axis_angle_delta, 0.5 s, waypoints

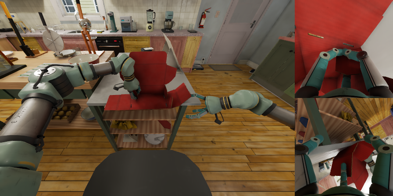R 488 -250 861, 36 71 -61, -24 70 68, 113, tips 0 -65 146, 56 32 146, -56 31 147. L 594 81 856, 12 -9 -99, 61 80 0, 1, tips 0 2 144, 2 -7 145, -15 7 144. Base. Head 0 42. Camera 105 -4 1286, 74 0 -67, 0 -100 0

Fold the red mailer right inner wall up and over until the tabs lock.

right position: 1.2 8.1 2.4; rotation: -0.24 -0.60 -0.77 15.7; gripper: 11.4; thumb: 0.0 -0.1 0.0; index: 0.0 0.0 0.0; middle: 0.0 0.2 -0.1
left position: -0.4 0.4 -2.3; rotation: 0.15 0.87 0.46 2.2; gripper: 3.6; thumb: 0.0 -2.4 -1.7; index: -2.7 2.1 -2.7; middle: 4.0 0.8 -2.8
base: 0.0 0.0 0.0
